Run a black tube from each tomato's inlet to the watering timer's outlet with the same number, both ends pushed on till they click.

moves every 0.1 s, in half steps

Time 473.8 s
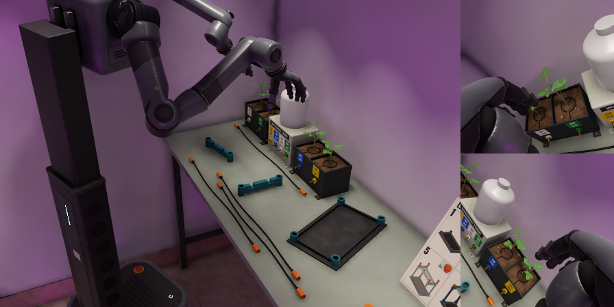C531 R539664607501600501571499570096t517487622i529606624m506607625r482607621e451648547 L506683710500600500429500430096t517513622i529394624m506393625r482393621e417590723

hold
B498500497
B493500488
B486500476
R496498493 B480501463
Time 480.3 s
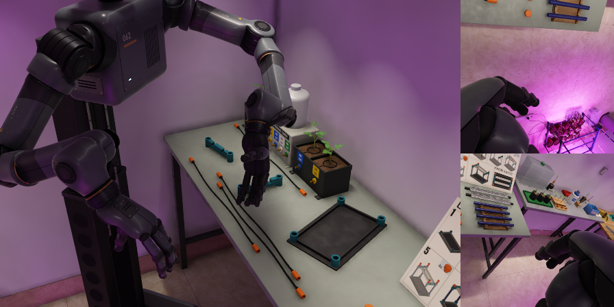C531 R455664432501600500592499461096t517487622i529606623m506607625r482607621e366648490 L510655485470493405495400508096t517513622i529394623m506393625r482393621e519616617

L616410539461412623500e475564590
L646416567456408624500
L665418596449408616500
L672418622444410601500
L668428649446410585500e440560577
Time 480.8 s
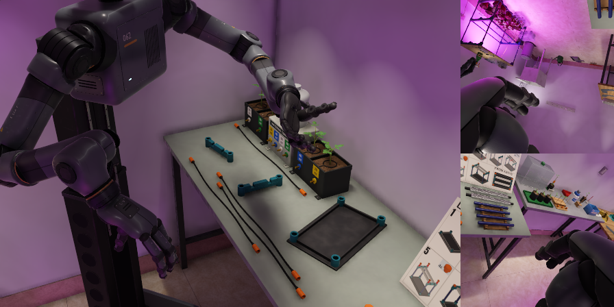C531 R455664432501600500592499461096t517487622i529606623m506607625r482607621e366648490 L555631510570475433551453572096t517513622i529394623m506393625r482393621e510631641

L655450676451412575500
L635484701456416569500e429552567
L610506717460418567500e423548562
L579528725464422569500e424536559
L553542721464426573500e432520556
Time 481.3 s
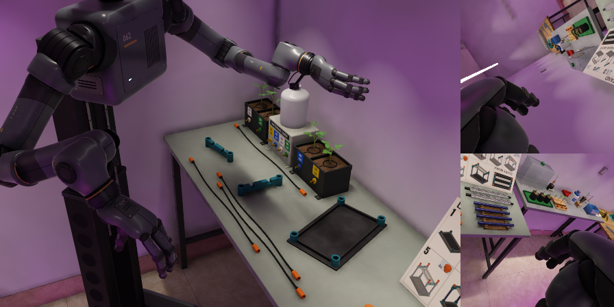C531 R455664432501600500592499461096t517487622i529606623m506607625r482607621e366648490 L586633568597524502497505600096t517513622i529394623m506393625r482393621e492641660

L527546697459430577500
L507540658456438576500e469494537
L493532619455444570500e485484531
L484524589456450564500e495480525
L475516568460454559500e497480521
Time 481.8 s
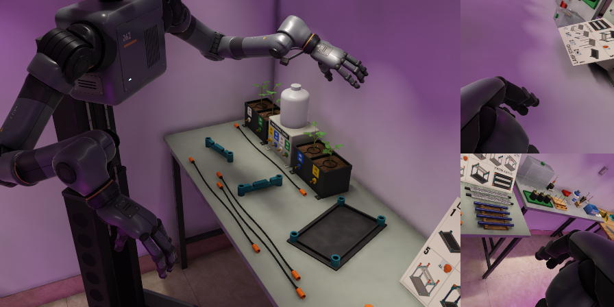C531 R455664432501600500592499461096t517487622i529606623m506607625r482607621e366648490 L584645604553583520439521576096t517513622i529394623m506393625r482393621e484639671

L470508553465460553500e499480517
L466502543470464546500e499480517
L465498534474468541500e498484516
L469496525480474535500e499486513
L471494518484480530500e500486512
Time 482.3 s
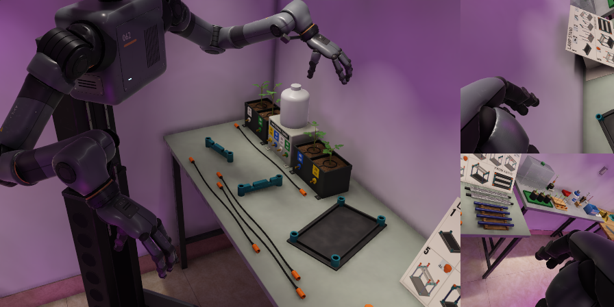C531 R455664432501600500592499461096t517487622i529606623m506607625r482607621e366648490 L574646613512599506414508551096t517513622i529394623m506393625r482393621e483634675

L475494514489484524500e499488510
L482494509492488517500e500492507
L489496505495492510500
L495498503
hold
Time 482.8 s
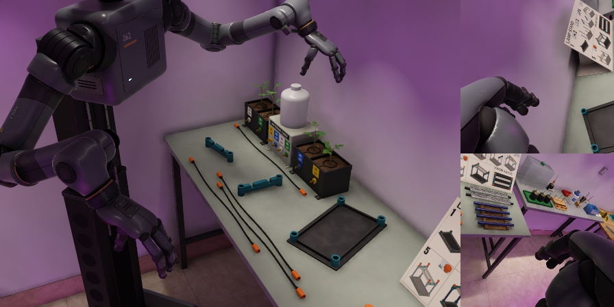C531 R455664432501600500592499461096t517487622i529606623m506607625r482607621e366648490 L570645615500600500410500543096t517513622i529394623m506393625r482393621e483633677

hold
hold
L500500500498500501500 B501500505
B502500514
B504500527
R504500502 L501502502 B506500540
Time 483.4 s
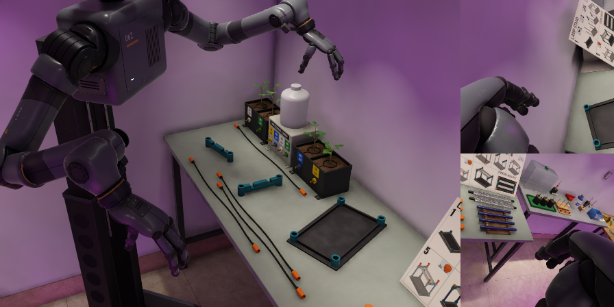C531 R462664433501600500594499466096t517487622i529606623m506607625r482607621e369648488 L569644622500600500408500539096t517513622i529394623m506393625r482393621e481633679

L502502503 B508500551
L502502503 B509501560
R504498502 L500502504 B511501568
B512501574
B513501580
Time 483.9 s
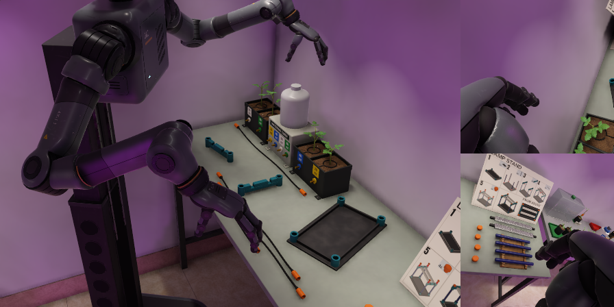C531 R499664448501600500599499487096t517487622i529606623m506607625r482607621e395648480 L561645655500600500402500518096t517513622i529394623m506393625r482393621e463633690

B514501585
R501500502 B514501587
L499500503 B514501587
B514501586
B514501582
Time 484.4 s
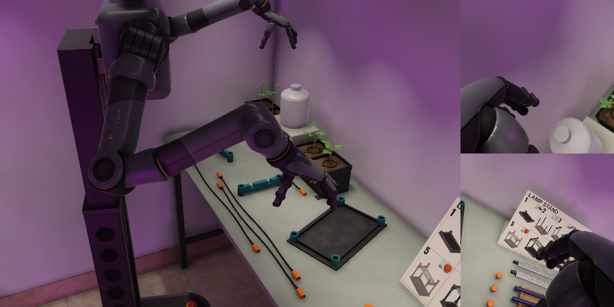C531 R542664479501600500599499517096t517487622i529606623m506607625r482607621e432648479 L540645695500600500401500488096t517513622i529394623m506393625r482393621e436633700

B513501578
B512501571
R499500498 B511501563
R498500497 L501498497 B510501553
B508501542
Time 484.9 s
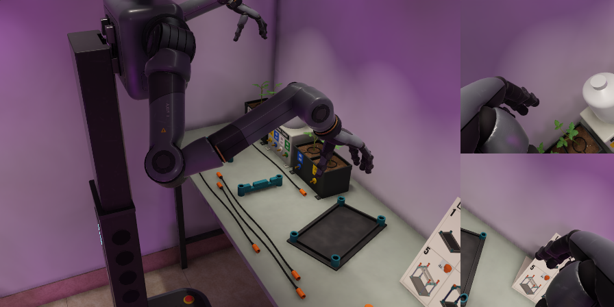C531 R567664510501600500592499539096t517487622i529606623m506607625r482607621e461648486 L516645720500600500406500466096t517513622i529394623m506393625r482393621e412633701

B505500531
R498500497 L501500497 B503500519
hold
R497500495 L501498494
L502498496
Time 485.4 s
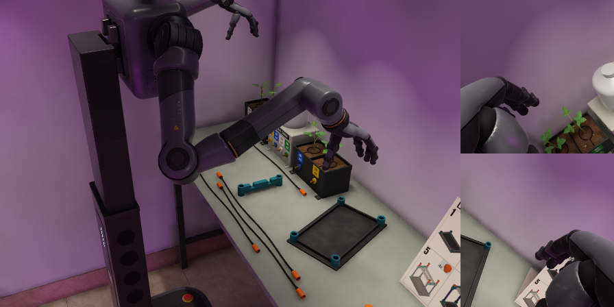C531 R570664517501600500590499543096t517487622i529606623m506607625r482607621e468648489 L510645725500600500408500461096t517513622i529394623m506393625r482393621e406633701

hold
hold
hold
hold
hold
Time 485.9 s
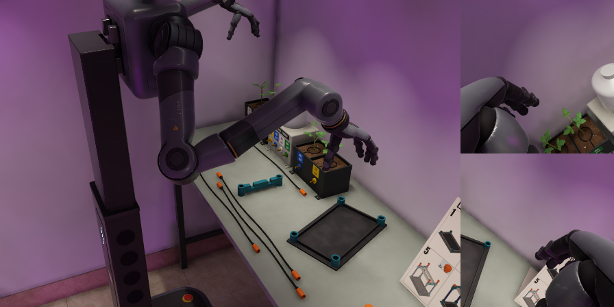C531 R570664516501600500590499543096t517487622i529606623m506607625r482607621e468648489 L511645725500600500408500462096t517513622i529394623m506393625r482393621e407633701

hold
hold
hold
Lr500502500
Lr502520501
Lr504551488
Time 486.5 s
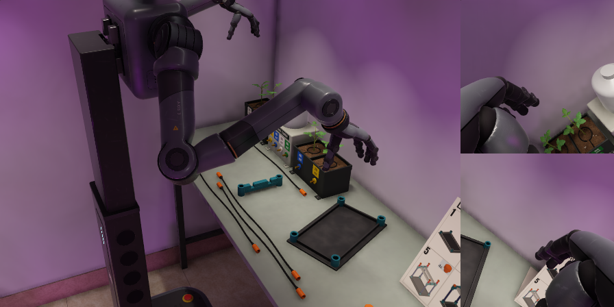C531 R570664516501600500590499543096t517487622i529606623m506607625r482607621e468648489 L511645724500600500408500462096t517513622i529394623m506393625r483400622e407633701

Lr505561458
Lr503541448
Lr500513462
Lr500499487
Lr500500495
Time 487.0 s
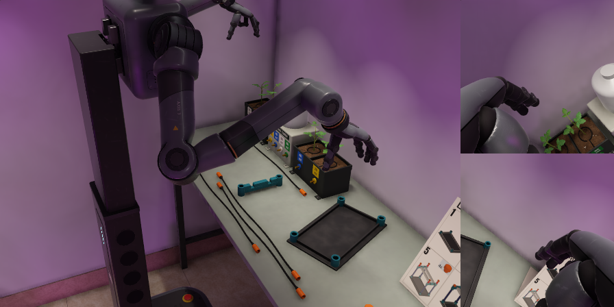C531 R570664516501600500590499543096t517487622i529606623m506607625r482607621e468648489 L511645724500600500408500462096t517513622i529394623m506393625r487459569e407633701

hold
Rr500499500
Rr502480501
Rr504449488
Rr505439458
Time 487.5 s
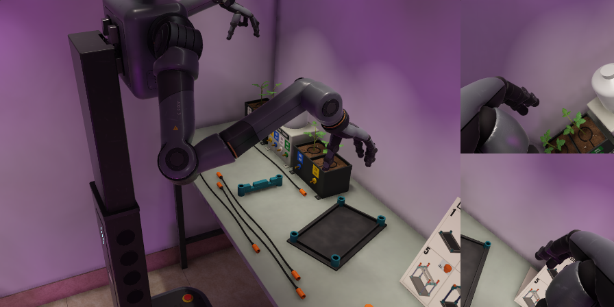C531 R570664516501600500590499543096t517487622i529606623m506607625r484581621e468648489 L511645724500600500408500462096t517513622i529394623m506393625r487460567e407633701

Rr503460449
Rr500486462
hold
Rr500500495
R499500503t500503501i500498501m500497500 Lt500497501i500502501m500503500
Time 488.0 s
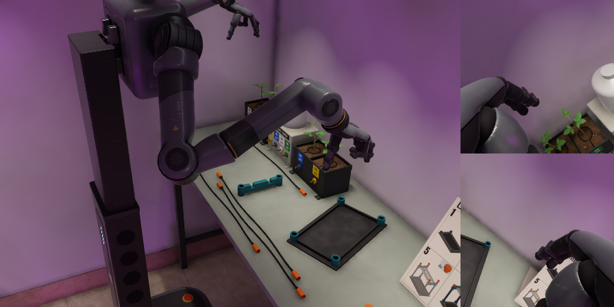C531 R570664516501600500590499543096t517487622i529606623m506607625r487540568e468648489 L511645724500600500408500462096t517513622i529394623m506393625r487460567e407633701

R498498518t500508502i499492501m500492500 Lt500492502i499508501m500508500
R496494538t500512502i499489501m500488500 L498500501t500488501i499511501m500512500
R494492561t500510501i499488500m500488500 L497500502t500490501i499512500m500512500
R493490581t500511500i499489500m500488500 Lt500489500i499511500m500512500
R492490594500502500500t500509500i499488500m500488500 L498500504t500489500i499512500m500512500
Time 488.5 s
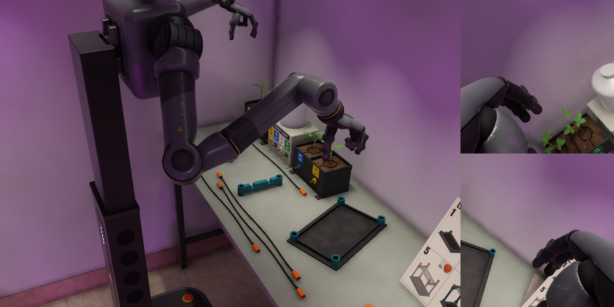C531 R569662529501600501590499543073t517501624i528590625m506591625r487540567e470650490 L510645725500600500408500462073t517499624i528410625m506409625r487460567e406633701

R490488599t500510500i499488500m500488500 L497500502t500489500i499512500m500512500
R489488600t500510500i499489500m500488500 L497500502500498500500t500489500i499512500m500512500
R490488599500500500500t500509500i499488500m500488500 Lt500490500i499512500m500512500
R490488599t500509500i499489500m500488500 L498500501t500491500i499510500m500512500
R491488601500500500500t500509500i499494500m500495500 L497500502t500491500m500505500
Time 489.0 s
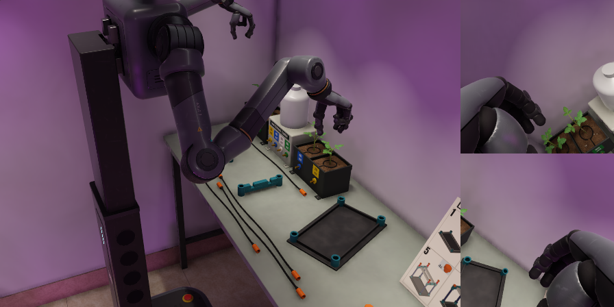C531 R566659556501600500591499542039t517516624i526571625m506572625r487540567e482652496 L510645725500600500408500461037t517482624i526429625m506428625r487460567e406633701

R490488602i500499500 L497500502t500501500i500501500m500501500
R489488600500502500500t500510498i499493499m500493498r500500498 L497500502t500489498i499507499m500506498r500500499
R489488600t500502500i500499500m500498500r500500499 Lt500498500i500501500m500502500r500499500
R491488601t500508498i500496499m500497499 L498500501t500493499i500503499m500503499
R491488601t500500501i500503500m500502501r500500501 L498500501t502480494i499509497m500509497r500500498
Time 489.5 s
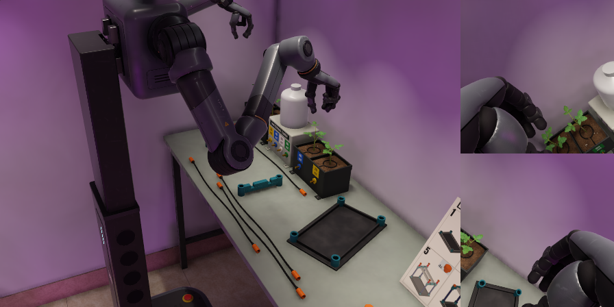C531 R564656583500600500591500541024t517526623i525566624m506567624r487540566e499654509 L509645726500600500408500461025t517475623i525434624m506433624r487459566e405633700

R490488599500500500500i500502500 L497500502t500500501i500498500m500499500r500500501
R490488599t500498501 L497500502500498500500t499506502m500496502r500500501
R489488597t500499500
R489488590
R491490578500502500500
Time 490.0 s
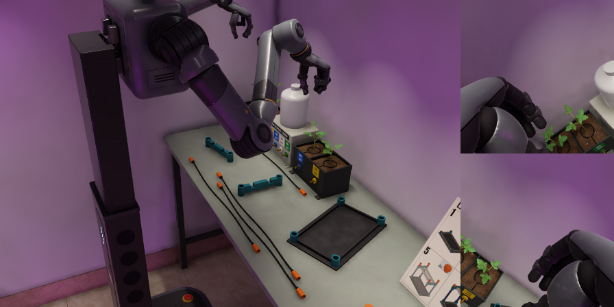C531 R561653610500600500591500541026t517526624i525568624m506568625r487540567e512653529 L509645726500600500408500460025t517474624i525432624m506432625r487459567e405633700

R494492557 L497500499
R496496538
R498498518 L499498498
hold
hold
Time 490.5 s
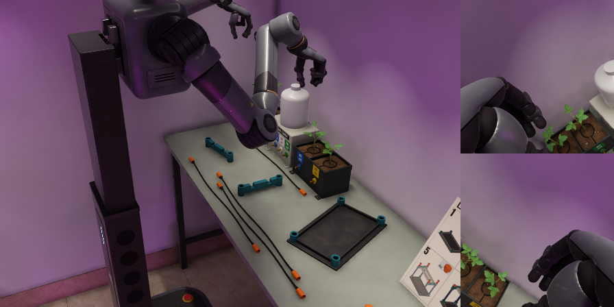C531 R560651619500600499592500540026t517525624i525568624m506568625r487540567e515652537 L508645726500600500408500460026t516474624i525432624m506432625r487459567e405633700

hold
hold
hold
R500502500 L500502500
R500506500e501506497 L500506500e500506500
R499514498e501514497 L500514500e500514500
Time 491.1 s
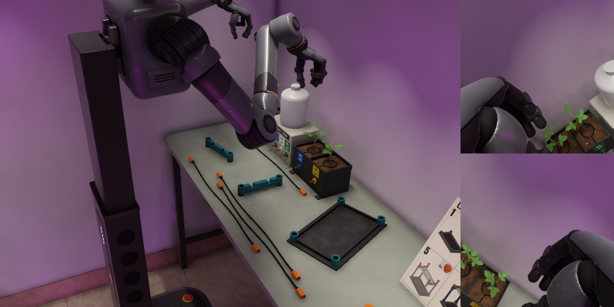C531 R560652619500600500592500540026t517525624i525568624m506568625r487540567e515653537 L508645726500600500408500460026t516474624i525432624m506432625r487459567e405633700

R500520500e502522499 L500520500e500522500
R500526500e502528499 L500528500e500528500
R500534500e500536500 L500534500e500536500
R500540500e499542498 L500540500e500540500
R500546500e498544497 L499546498e499542498
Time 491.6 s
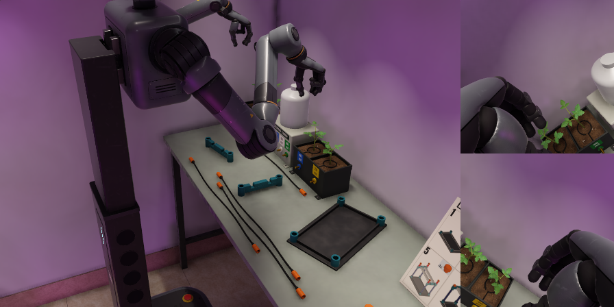C531 R560661619500600500592500540026t517525624i525568624m506568625r487540567e515661536 L508654726500600500408500460026t516474624i525432624m506432625r487459567e405642700

R500552500e495544496 L499552498e498544497
R500548500e498542497 L500546500e499542498
R500542500e499542498 L500542500e500540500
R500540500e500542500 L500540500e500540500
R500540500e500542500 L500540500e500542500
